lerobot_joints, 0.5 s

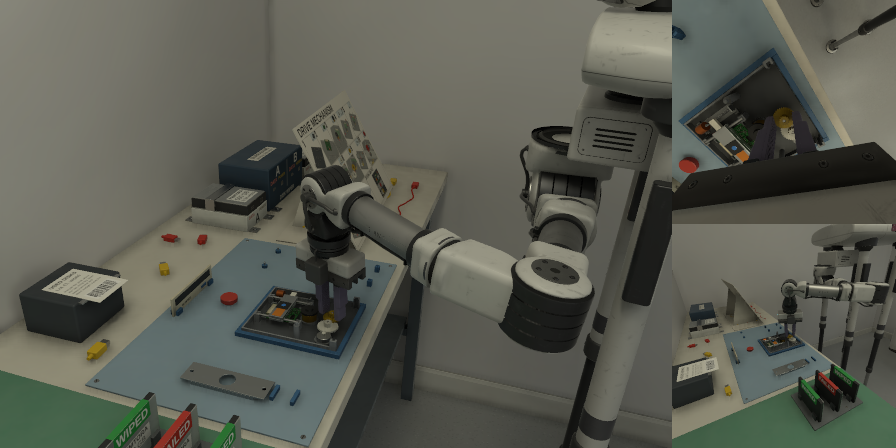R joints -99 90 84 124 82 94 -103, 554 225 41, -2 -8 -100, -98 21 0, 24. Torso joints 602. Base. Camera 192 977 584, 39 -82 -42, -90 -44 3
{"j1.pos": -99.0, "j2.pos": 89.6, "j3.pos": 84.2, "j4.pos": 123.6, "j5.pos": 82.3, "j6.pos": 94.2, "j7.pos": -102.8, "grip.pos": 22, "t1.pos": 602.3, "forward.pos": 0.0, "left.pos": 0.0, "turn_left.pos": 0.0}

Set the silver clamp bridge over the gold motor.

{"j1.pos": -96.2, "j2.pos": 91.2, "j3.pos": 81.7, "j4.pos": 109.5, "j5.pos": 82.8, "j6.pos": 99.0, "j7.pos": -65.5, "grip.pos": 22, "t1.pos": 598.3, "forward.pos": 0.0, "left.pos": 0.0, "turn_left.pos": 0.0}
